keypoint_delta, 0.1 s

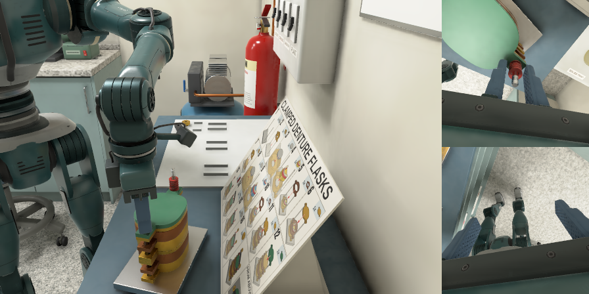R -447 122 488, 0 100 0, -76 0 -65, 110. L -128 360 475, 1 100 1, 26 1 -97, 26. Base. Camera 1347, 0 43 90, 100 0 0

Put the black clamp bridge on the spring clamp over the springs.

R500500500 L500484500500500500500500500 B500500500
